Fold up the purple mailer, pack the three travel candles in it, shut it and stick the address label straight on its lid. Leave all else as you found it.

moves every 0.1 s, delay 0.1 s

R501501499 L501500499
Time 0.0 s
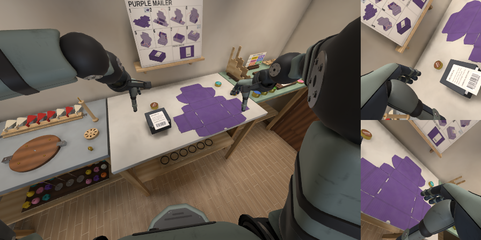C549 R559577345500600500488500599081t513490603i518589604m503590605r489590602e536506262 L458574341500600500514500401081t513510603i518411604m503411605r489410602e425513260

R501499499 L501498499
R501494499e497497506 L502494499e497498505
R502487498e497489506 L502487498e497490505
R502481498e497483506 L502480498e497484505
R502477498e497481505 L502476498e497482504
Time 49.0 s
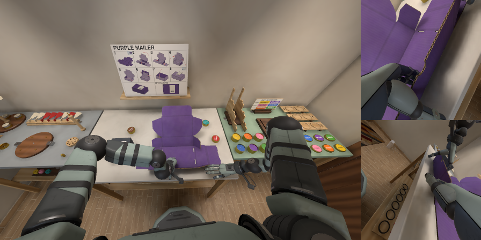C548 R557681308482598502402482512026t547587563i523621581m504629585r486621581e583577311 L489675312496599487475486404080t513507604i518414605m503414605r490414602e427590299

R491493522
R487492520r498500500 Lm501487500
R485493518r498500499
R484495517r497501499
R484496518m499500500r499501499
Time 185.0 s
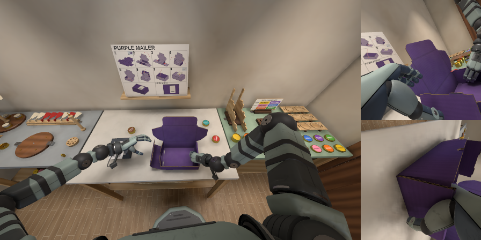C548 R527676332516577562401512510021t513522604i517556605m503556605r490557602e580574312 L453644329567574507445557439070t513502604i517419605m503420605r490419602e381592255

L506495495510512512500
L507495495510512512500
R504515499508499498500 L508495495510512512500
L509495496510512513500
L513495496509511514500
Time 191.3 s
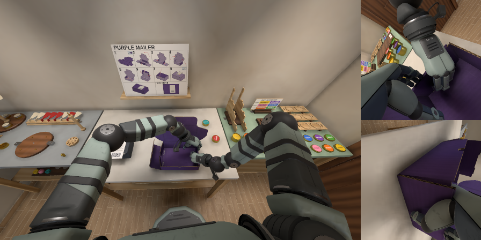C548 R527675332516577562401512510005t513533601i518550604m503551603r490550602e579574313 L515658337490599506401490500070t513502604i518420606m503419605r490419602e444580304

hold
L497509500
L497506499
L499505499m500501501
L501505499i500501500
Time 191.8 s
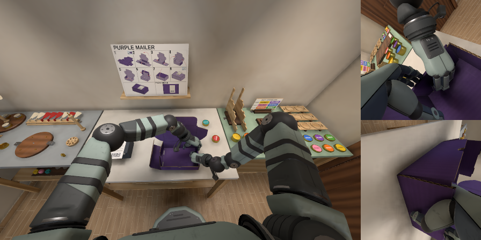C548 R527675332516577562401512510005t513533601i521549604m503550603r490550602e579574313 L515658337488599506401488500070t513502604i518420605m503419606r490419602e444580304

L501507500
L500510499i500499500
L499512499
L499514499
L498517499i500497500m500498501
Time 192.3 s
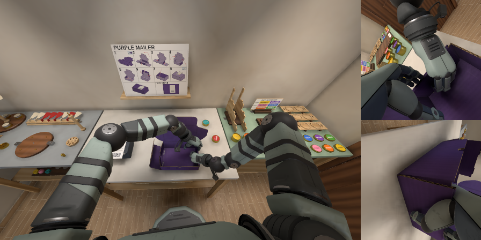C548 R527675332516577562401512510005t513533601i521550604m503550603r490550602e580574313 L516658337489599506401489500068t513502604i518421606m503422605r490419602e446580304

L498518499m500496501
L496517499
Lm500493503
L495516499i500501500m500492504
Lm500492504
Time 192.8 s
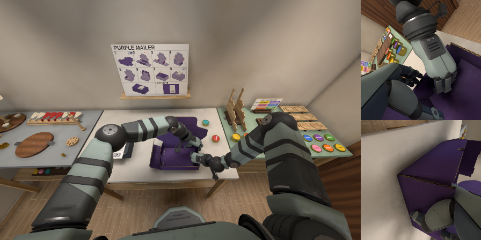C548 R527675332516577562401512510005t513533601i521550604m503550603r490550602e579574313 L517659338490599507400490500068t513502604i518419606m504424603r490419602e446581304

Lm500491504
Lm499489504
L495515499m499488504
L495511499m499487504e505505499
L495506499m500486504
L495503500m500487503
L495501500
L497504499m500490500
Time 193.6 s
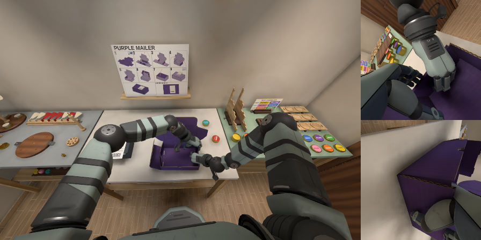C548 R527675332515577562401512510005t513533601i521549604m503550603r490550602e580575313 L515658337488599506401488500071t513502604i518419605m503418607r490419602e444580304

L498508499
L499509500m500496499
L497511500m500504499
L497513500m500508499
L496516500m500509499
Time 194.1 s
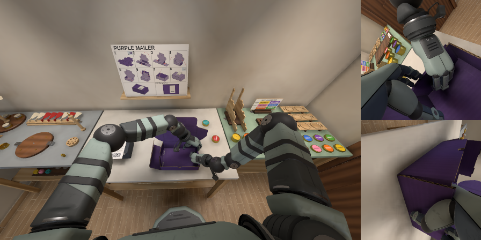C548 R527675332516577562401512510005t513533601i521549604m503550603r490550602e579575313 L515659337489599506401489500074t513502604i517419605m503412607r490419602e444581304

L496518500m500506499
L495520500m500505499
L495520500m500505499
hold
Lm500506500
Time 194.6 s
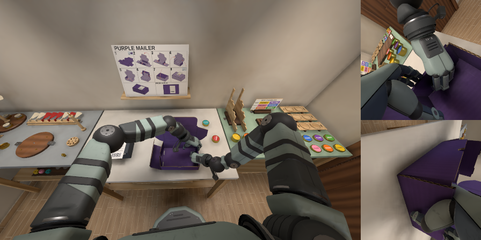C548 R527676333516577562401512510005t513533601i521549604m503550603r490550602e580575313 L515659338492599506400492500071t513502604i518420605m503418605r490419602e444582304

hold
hold
Rt503520490i496487494m501496498 L495520499m500506500
Rt502516493i496490496m500498499r500497499 L495521499m500506501
Rt502512495i497491497m500499500r500498499 L495522500
Rt502510496i499492497
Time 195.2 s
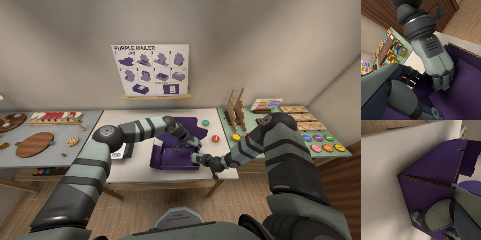C548 R527676332516577562401512510006t513533602i517550604m503551603r489551602e580575313 L516659338493600506400493500070t513502604i518420605m503418605r490419602e443582304

Rt501508497i500493498m500499500 Lm500506501
Rt501507498i500494498r500499500 L494522499
Rt501507498m500499500 Li500499500m500507501
Rt501506498i499495498
hold
Rm501500500 Li500498501m501507501
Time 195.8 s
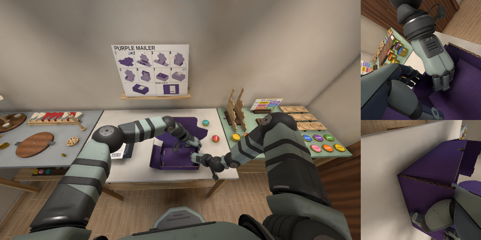C548 R527676332516577562401512510007t513532602i517551605m503552604r489551602e580575313 L516659338493600506400493500070t513502604i518420605m503419605r490419602e443582304

Rt501505499 L494522500
hold
Li500498500
Lm500508500
Rm499500500 Li500497499
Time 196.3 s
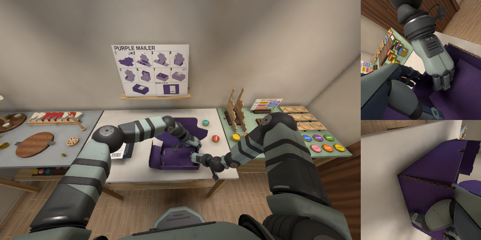C548 R527676333515577562401512510007t513532602i517551604m504552604r489551602e580575314 L516659338493600506400493501070t513502604i518420606m503418605r490419602e443582304

Rt501504499i500497499 L495521499t500498500m500503500r500502500
R503511502t500501500i500499500m500499500r500499500 L496514499500499505500t500495500i500502499m500501500r500505500
R503510501505500499500t500499500i500501500m501500500r500501500 L498505499500500503500t500495500i500506500m500500501r500505500
R502508501m501501500 L498495498500500502500t500495500i500506500m500500501r500505500
R503507500505499499500t500499500i500501500m500502500r500501500 L497486497500500501500t500495500i500502501r500505500
R502505500505499499500i500501500m500502500r500502500 L494480497t500495500r500504500e491490501
R501504499504500500500t500497500i500503500m500504500r500504500 L489478496500500500500t500491500i500506501m500503500r499500500e485490498
